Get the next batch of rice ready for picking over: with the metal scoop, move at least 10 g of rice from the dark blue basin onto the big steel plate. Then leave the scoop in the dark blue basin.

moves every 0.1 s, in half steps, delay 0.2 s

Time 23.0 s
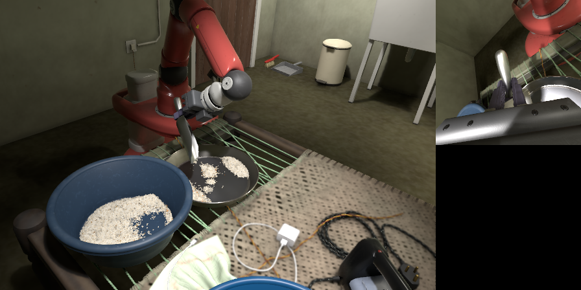C533 R474612461435564541574544551015e477542510

R499478487493536485500
R500480486493534485500
R498480482490534485500
R499482479486534485500
R498482478486534485500
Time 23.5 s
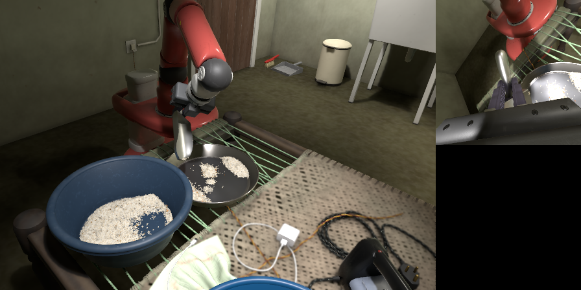C533 R474607457459573554591534522015e472543506

R498484475488534484500
R497486473489534486500
R496490472490534488500
R496494472491532486500
R494496468493532488500
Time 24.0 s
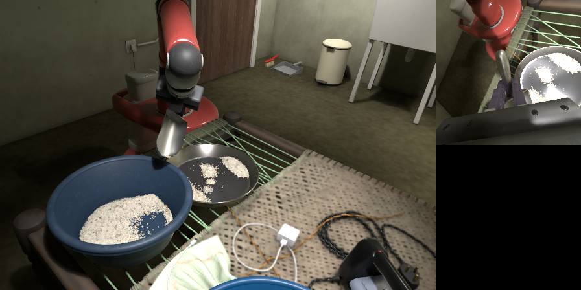C533 R474603450487583554597522489015e466544504

R493500462491534489500
R492502458489534490500
R489504453486534490500
R489506448485532491500
R485508443483534492500
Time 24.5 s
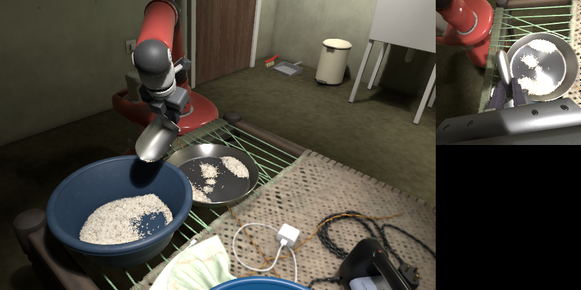C533 R472604440512587547591510459015e461548500

R483510440483534492500
R481510436483534492500
R481510432482532495500
R479512426481532496500
R477514422481532496500
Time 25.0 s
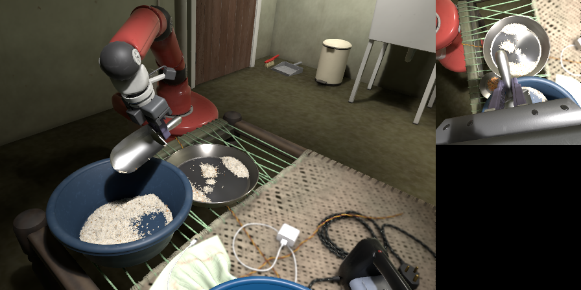C533 R468607423530591528574496433015e455553495

R472518414481534496500
R470520410482532497500
R475518423485524498500
R480514446488518500500
R489506471
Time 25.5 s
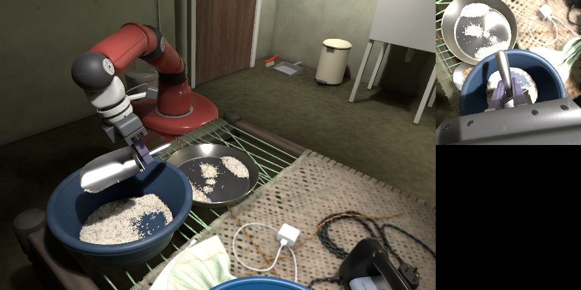C533 R461612401538592503552482416015e449565487

hold
R501498502498500501500
hold
hold
hold
